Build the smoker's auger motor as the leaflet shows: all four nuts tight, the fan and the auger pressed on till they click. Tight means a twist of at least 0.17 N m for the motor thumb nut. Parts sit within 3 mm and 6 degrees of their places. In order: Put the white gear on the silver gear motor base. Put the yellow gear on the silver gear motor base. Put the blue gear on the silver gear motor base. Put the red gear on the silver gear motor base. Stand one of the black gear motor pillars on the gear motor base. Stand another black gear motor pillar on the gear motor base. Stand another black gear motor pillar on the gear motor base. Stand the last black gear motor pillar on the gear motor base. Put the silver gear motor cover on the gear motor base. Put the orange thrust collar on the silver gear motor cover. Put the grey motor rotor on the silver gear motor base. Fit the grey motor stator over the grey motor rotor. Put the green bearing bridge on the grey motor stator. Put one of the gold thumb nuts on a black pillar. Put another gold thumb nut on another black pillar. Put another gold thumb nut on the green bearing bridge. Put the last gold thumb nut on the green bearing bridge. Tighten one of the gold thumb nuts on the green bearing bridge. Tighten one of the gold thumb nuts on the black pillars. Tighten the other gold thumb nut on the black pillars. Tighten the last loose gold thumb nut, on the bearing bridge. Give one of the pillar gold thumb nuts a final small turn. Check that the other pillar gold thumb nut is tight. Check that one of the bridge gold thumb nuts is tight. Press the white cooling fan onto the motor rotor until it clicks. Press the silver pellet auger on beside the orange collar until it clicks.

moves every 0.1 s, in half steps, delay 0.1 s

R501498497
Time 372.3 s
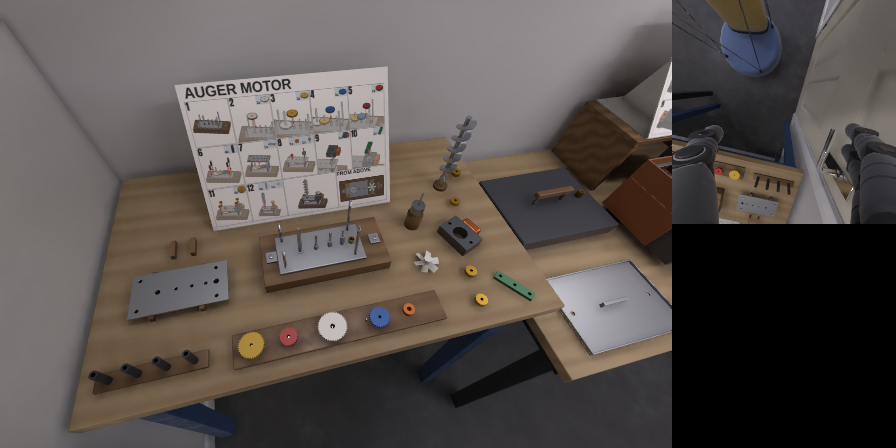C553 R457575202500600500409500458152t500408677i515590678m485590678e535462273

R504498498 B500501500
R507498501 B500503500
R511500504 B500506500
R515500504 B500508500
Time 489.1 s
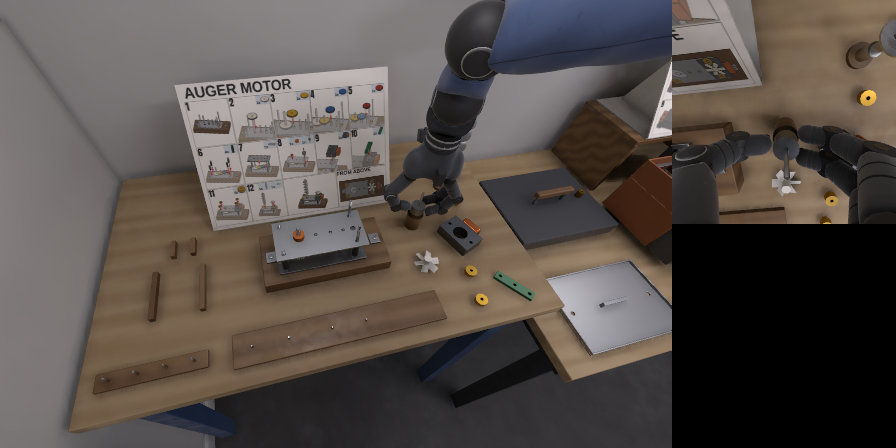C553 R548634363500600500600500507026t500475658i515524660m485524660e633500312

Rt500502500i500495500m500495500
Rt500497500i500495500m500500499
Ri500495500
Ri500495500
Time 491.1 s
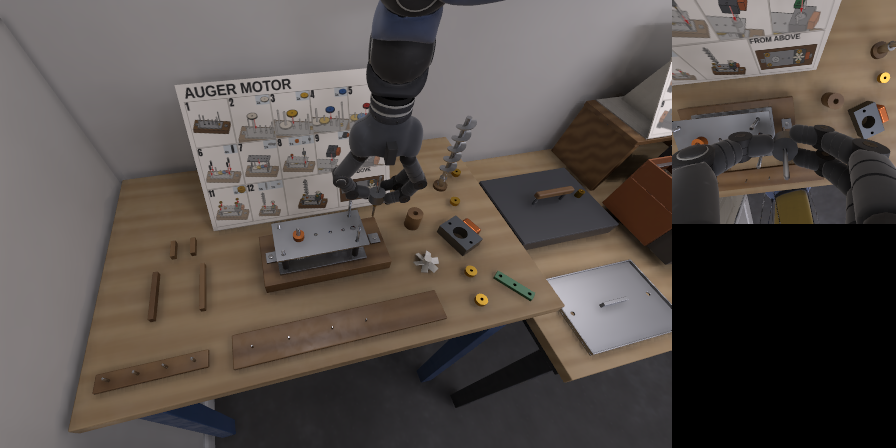C553 R519610349503600501600497507018t500477658i515515660m485521660e615486311

R457502469e461510502
R483502486
R495498494498500501500
hold
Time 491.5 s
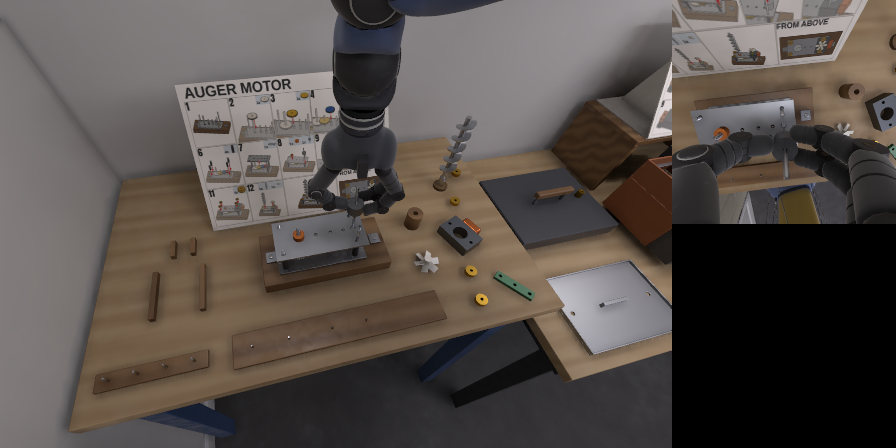C553 R511610343504600501600496507018t500477658i515515660m485521660e606487311

hold
R502516499
R504534500502500499500
R504542500
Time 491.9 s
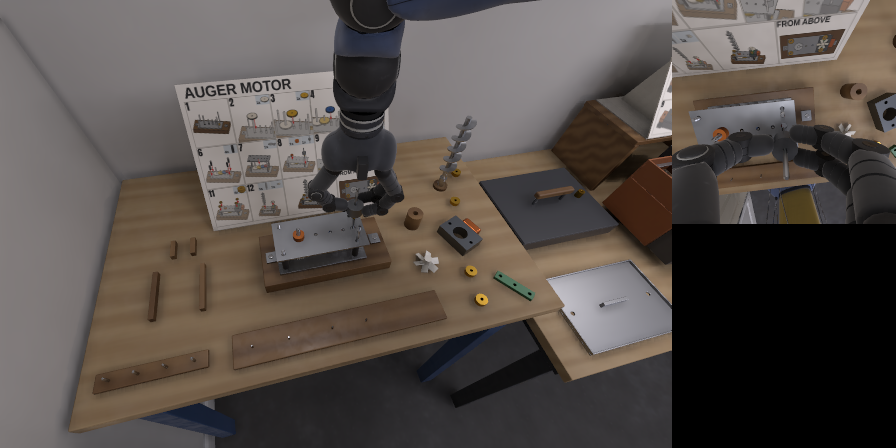C553 R511613344503600501600497507018t500477658i515515660m485521660e606488311

R500536500
R499524498
R498514496
hold
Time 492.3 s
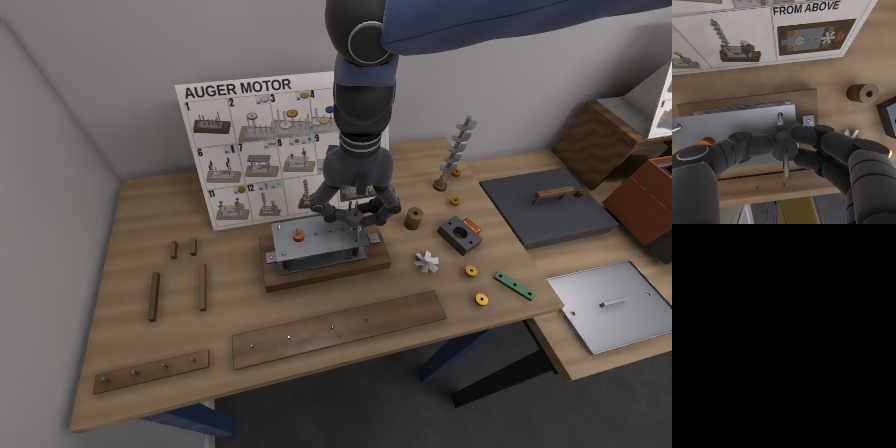C553 R512621344504600501600496507018t500477658i515515660m485521660e605493312

hold
Ri500494498m500489494
hold
hold
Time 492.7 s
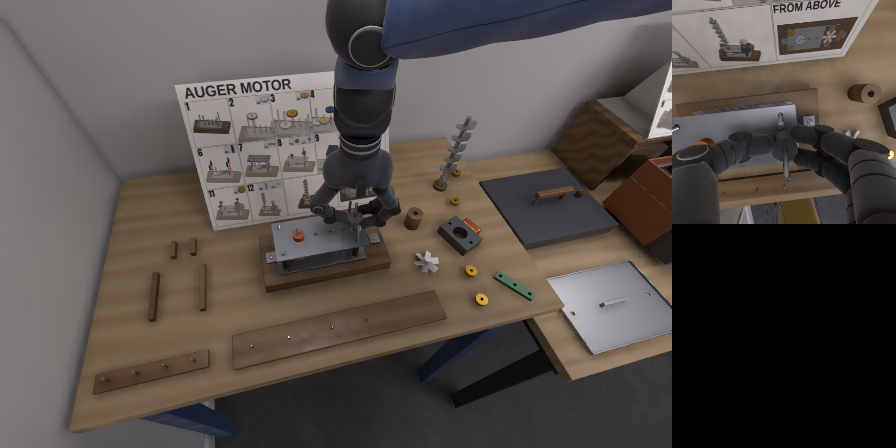C553 R512621344504600501600496507018t500477658i515515660m485521660e605493313

R500502496
R500506496
R499508498
R499508498
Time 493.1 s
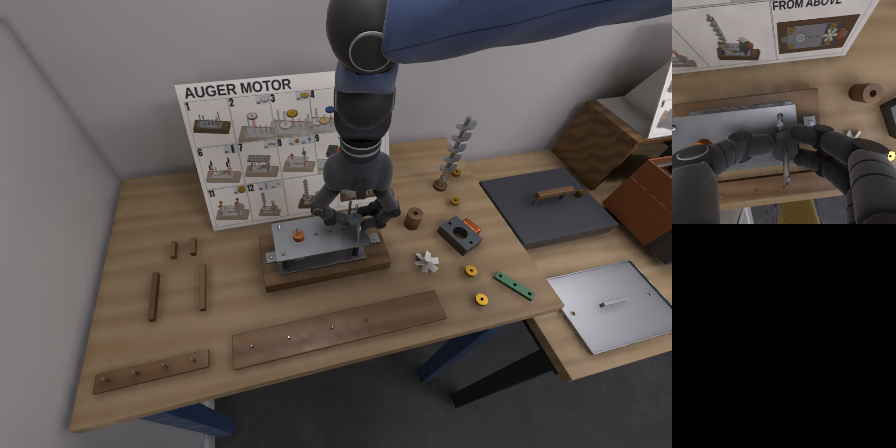C553 R512622344504600501600496507018t500477658i515515660m485521660e605494313

R498508496
R498496496
hold
hold
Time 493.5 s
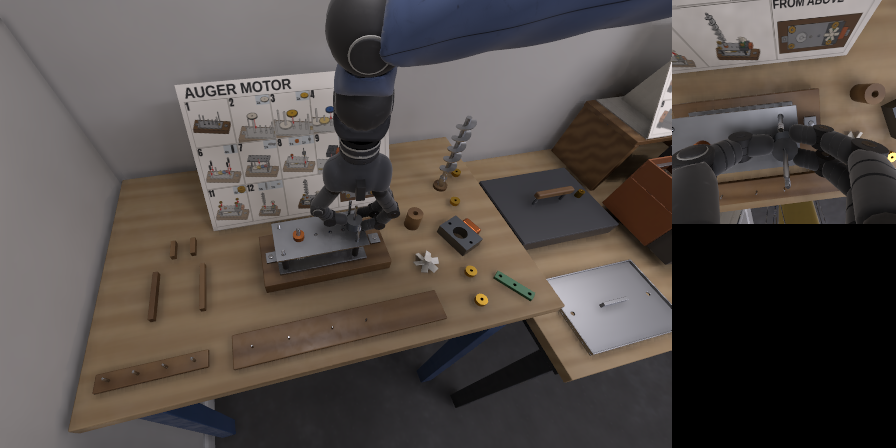C553 R512623344504600501600496507018t500477658i515515660m485521660e605495313

R501496497
hold
hold
hold
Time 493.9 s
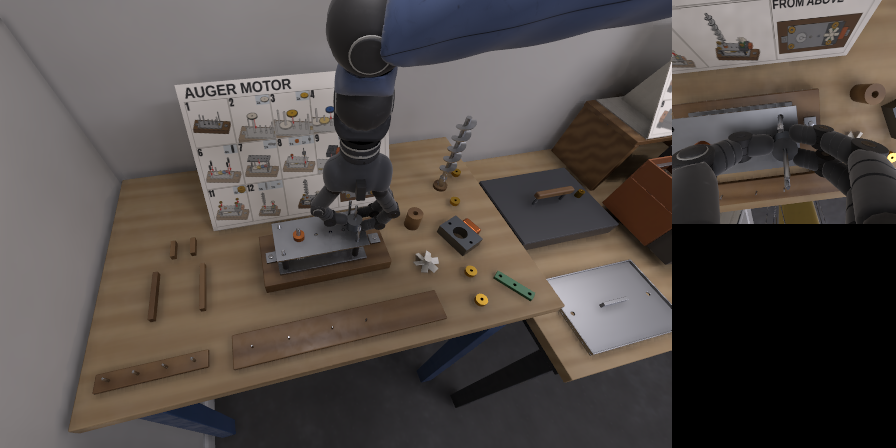C553 R512623344504600501600496507018t500477658i515515660m485521660e605495313

hold
R501498497
hold
R499500498
hold
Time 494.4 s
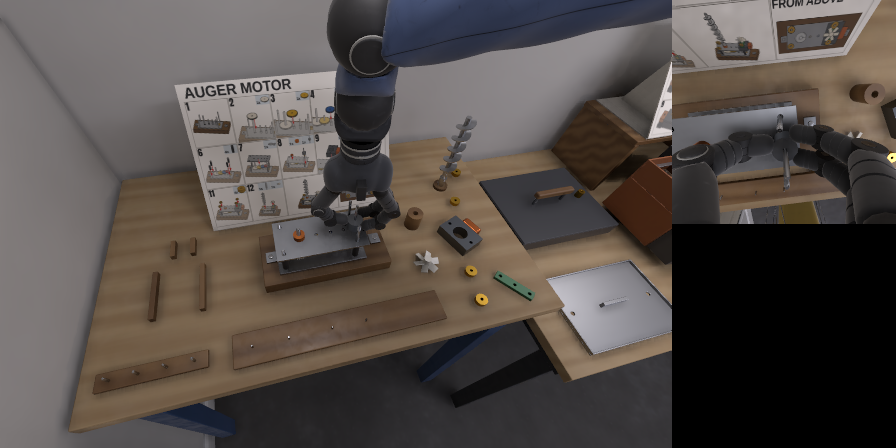C553 R512623344503600501600496507018t500477658i515515660m485521660e605495313

R497498497i500495497m500488493
hold
R498496495
R499498494
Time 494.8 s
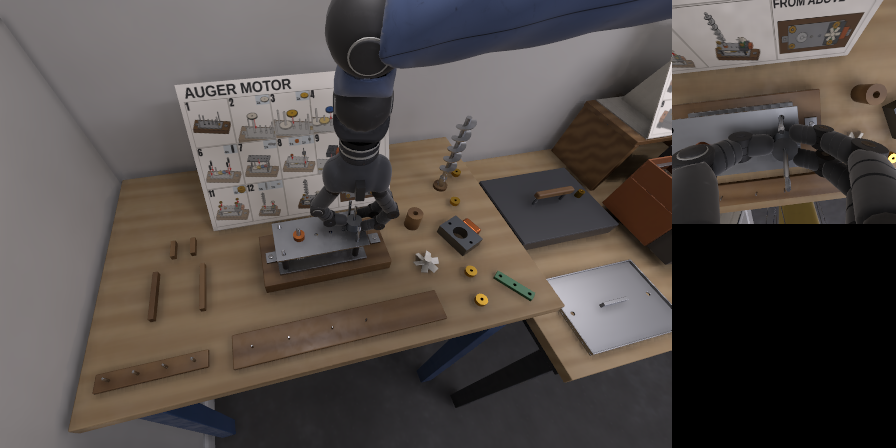C553 R512624344504600501600496507018t500477658i515515660m485521660e605495313

hold
R503498497
R503498497
R501500497
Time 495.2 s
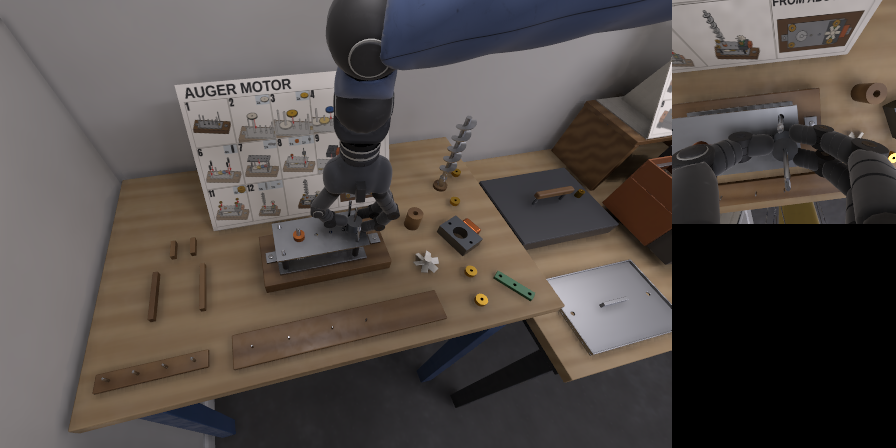C553 R512624344504600501600496507018t500477658i515515660m485521660e605495313

R501500497
R499498498
hold
R498498496
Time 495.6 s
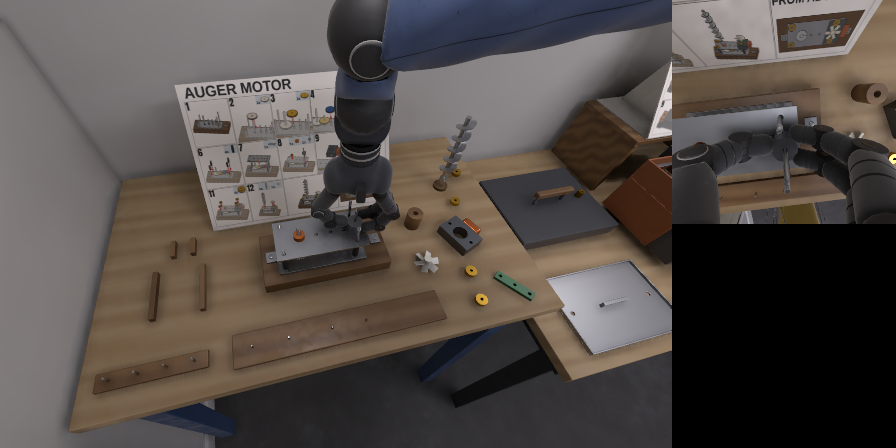C553 R512624344503600501600496507018t500477658i515515660m485521660e605495313

hold
hold
Rt500505499i500497499m500492496
R499498498t500501500i500499500m500499500
Rt500499500i500501500m500501500
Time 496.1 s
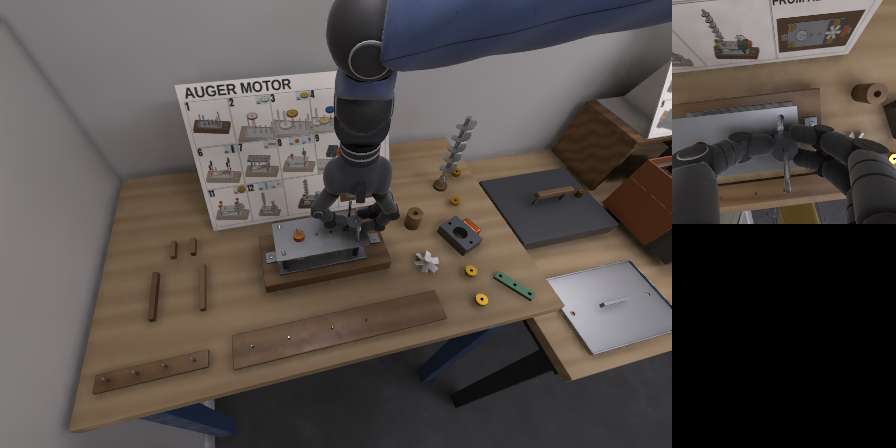C553 R512624344504600501600496507018t500477658i515515660m485521660e605495313

Rt500497500i500503500m500503500
Rt500496500i500504500m500504500
Rt500495501i500508500m500505500
Rt500497500i500509500m500503500
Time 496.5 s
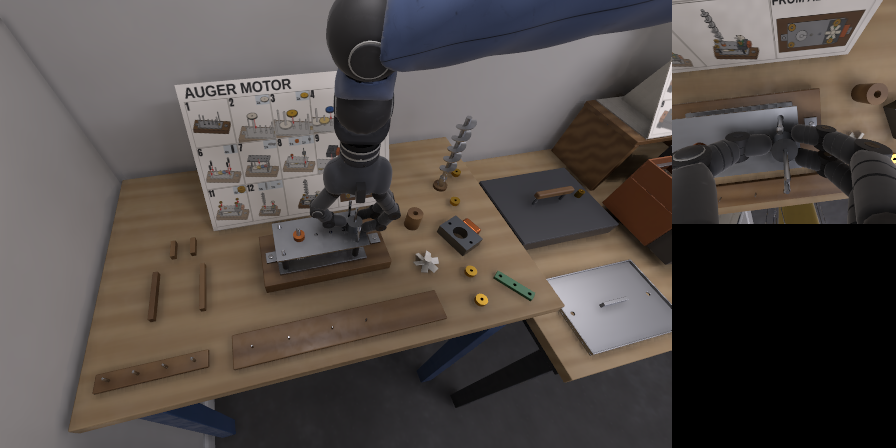C553 R512625344504600501600496507025t500474658i515518660m485525660e605495313

Rt500499500m500501500
Rt500501500
hold
hold
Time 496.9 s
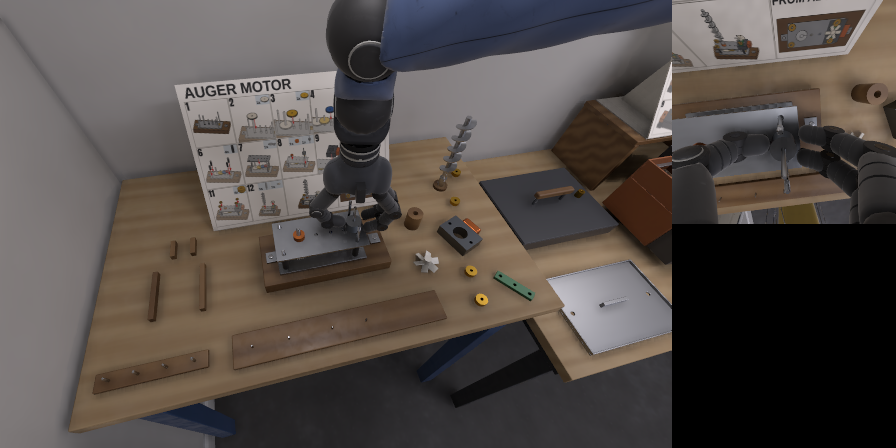C553 R512624344504600501600496507032t500472658i515526661m485527660e605495313

hold
R498492496
R498478496
R501464497
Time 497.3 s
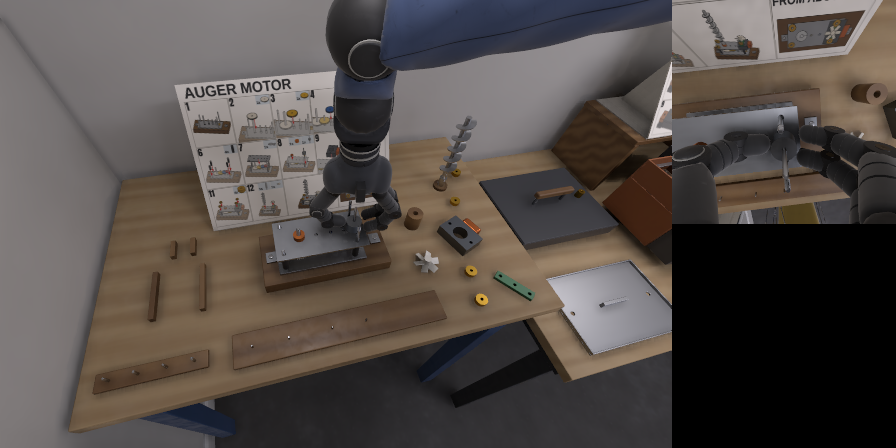C553 R512624344504600501600496507031t500472659i515526661m485527660e605495313

R501458497
R498466496
R498482496
R499494498
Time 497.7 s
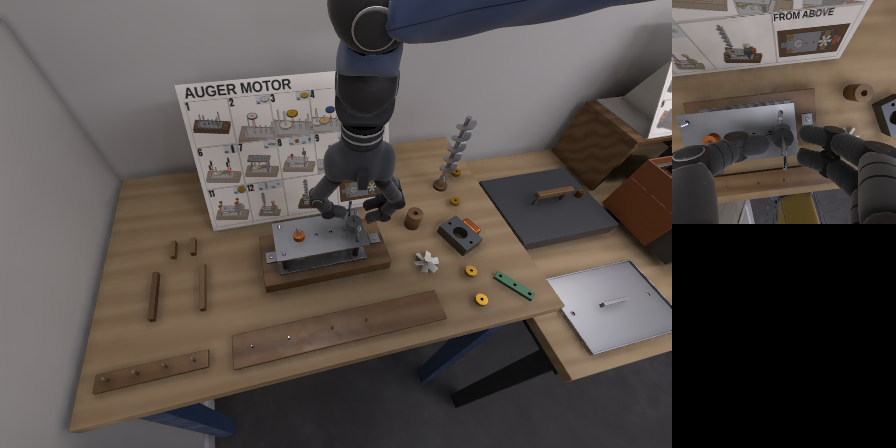C553 R512617344503600501600496507031t500473659i515526661m485527660e606491312

hold
hold
R508478503500504500500t500494500i500506500m500506500
R522458510500512500500t500489505i500515509m500514509
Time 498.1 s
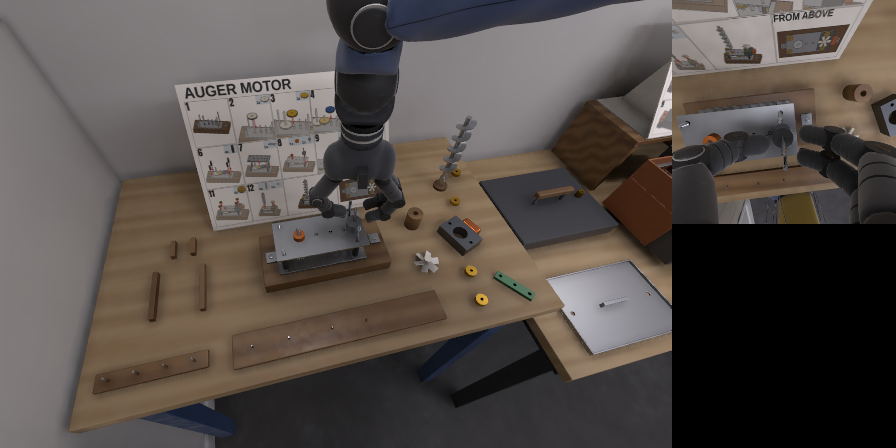C553 R512616344504600501600496507031t500472659i515526661m485527660e606491312

R553442515501526502500t500483515i500517516m500517516
R584440517501538502500t500476517i500523516m500523516e584474491
R610462514499546503500i500516509m500516509e592466485
R618490508498552501500m500510503e596484485
